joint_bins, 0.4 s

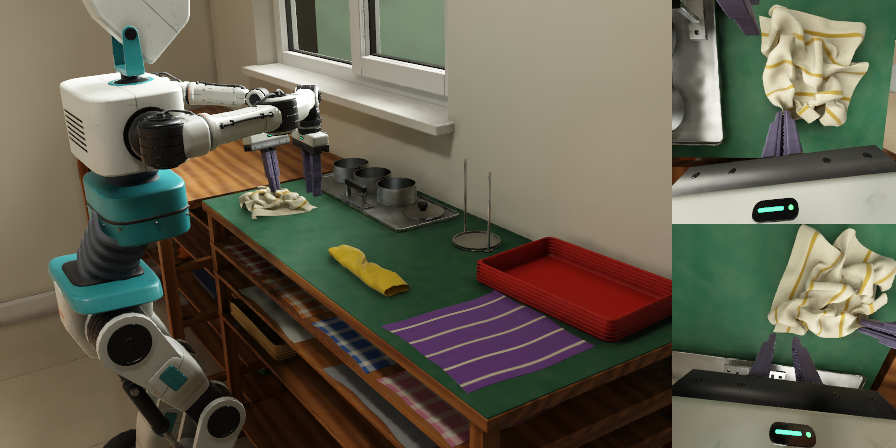R joints 89 -12 -96 41 -86 85 -125, 547 69 47, 1 0 -100, 3 100 0, 30. L joints 83 49 -90 91 93 -76 -43, 505 227 22, 2 -20 -98, -99 -11 0, 2. Torso joints 309. Base. Camera -401 -1705 702, 46 81 -35, 86 -51 -5

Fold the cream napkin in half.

127 128 128 128 128 127 128 60 128 128 128 128 128 128 128 0 128 128 128 128
